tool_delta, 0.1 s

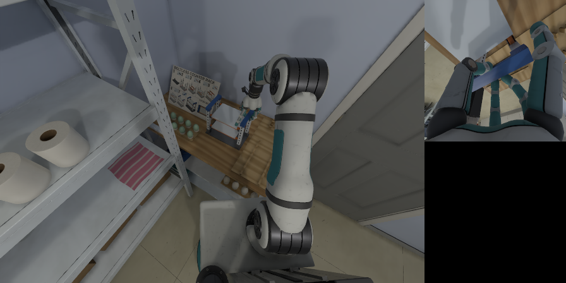R 214 694 657, 1 100 -2, 85 -2 -53, 24, tips 0 -21 146, 90 -29 145, 12 16 145, -12 16 146, -96 -31 142. Base. Camera 952, 0 82 57, 100 0 0

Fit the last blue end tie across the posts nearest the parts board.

R500500501500500500486t500504498i500500500m501497499r500497499l500500500 B500500500
